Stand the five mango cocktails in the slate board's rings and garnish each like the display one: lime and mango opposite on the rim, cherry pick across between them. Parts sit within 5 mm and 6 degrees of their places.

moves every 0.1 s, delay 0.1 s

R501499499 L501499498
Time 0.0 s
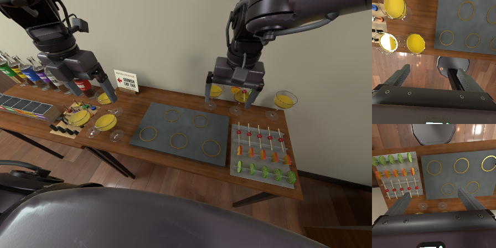C554 R532574326500600500403500525110e567480255 L434569328500600500597500475110e397492261

R501498498 L501498498
R501495498e499496502 L501494499e501494502
R501490498e499490502 L501489499e501489502
R501485499e499485503 L501484499e500484503
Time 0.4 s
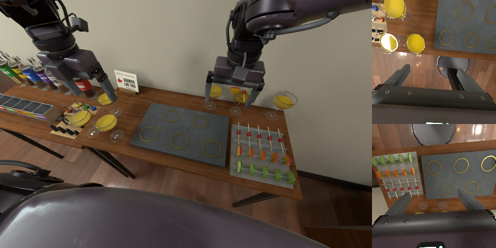C554 R532574326500600500403500525110e567481255 L434568328500600500597500475110e397492261

R501480499e499482502 L500480498e501481502
R501476499e499480501 L500476498e502478501
R501474498e499479500 L501474498e503477501
R500475498e499479500 L501475499e503477502
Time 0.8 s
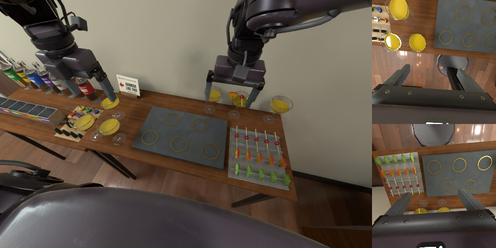C554 R532573326500600500403500525110e567481255 L433567328500600500597500475110e397492261

R500478499e499480501 L501478499e501479502
R501479499e499481502 L501479498e501480502
R501481499e499481502 L501480498e500480502
R501480498e499480502 L501480499e501479502
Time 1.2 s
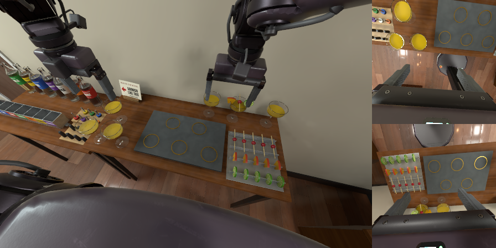C554 R532572326500600500403500525110e567481254 L434566328500600500597500475110e398492260

R501480498e499480502 L501480499e500479503
R501479498e499480502 L501479498e500479503
R501479499e499480502 L501478498e501479502
R501479499e499481502 L501479498e501479502
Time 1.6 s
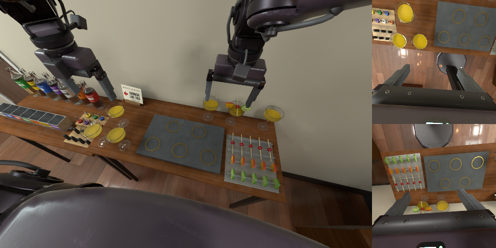C554 R532573326500600500403500525110e567481254 L434567328500600500597500475110e398492261

R501479498e499481502 L501479498e501479502
R501480498e499481502 L501480499e501480502
R501480498e499481502 L500479499e501480502
R501480499e499481502 L500479498e501480502
